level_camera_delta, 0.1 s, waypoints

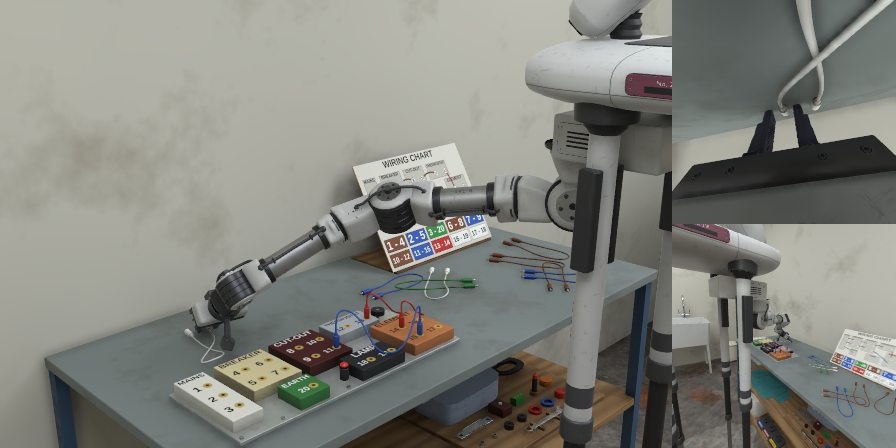R -301 755 1681, -40 63 66, -85 1 -52, 26. Base. Camera 772, -1 30 95, 100 2 0

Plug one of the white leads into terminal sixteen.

R500507500500500500500 B500500500
